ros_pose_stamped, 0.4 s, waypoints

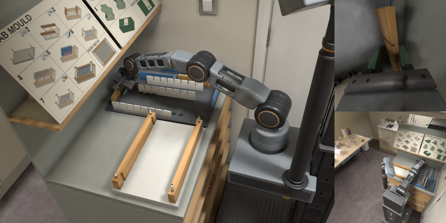R 776 -74 45, 52 7 -85, 84 11 53, 40. Base. Camera 18 934 968, 34 -66 -67, -92 -37 -10
pose: {position: {x: 0.7757, y: -0.0737, z: 0.0451}, orientation: {x: 0.633, y: 0.723, z: 0.205, w: 0.183}}
gripper: {position: 0.0399}
base: {forward: 0.0000, left: 0.0000, turn_left: 0.000}

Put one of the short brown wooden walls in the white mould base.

pose: {position: {x: 0.7699, y: -0.0750, z: 0.0438}, orientation: {x: 0.633, y: 0.724, z: 0.204, w: 0.182}}
